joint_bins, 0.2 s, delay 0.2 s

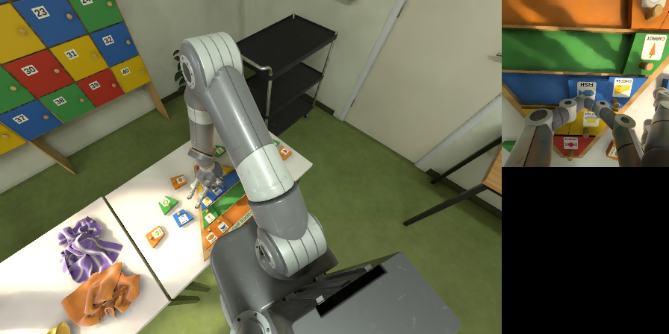R joints -3 49 8 120 -34 15 -72, 480 77 47, -1 0 -100, -28 96 0, 0, tips 0 -14 174, 30 118 163, 0 6 176, -30 118 163. Torso joints 841. Base. Camera 0 125 945, 47 -24 -85, -45 -89 0

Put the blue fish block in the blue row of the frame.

122 125 123 131 128 126 133 0 128 128 128 128 123 131 128 128 128 128 123 131 128 128 128 128
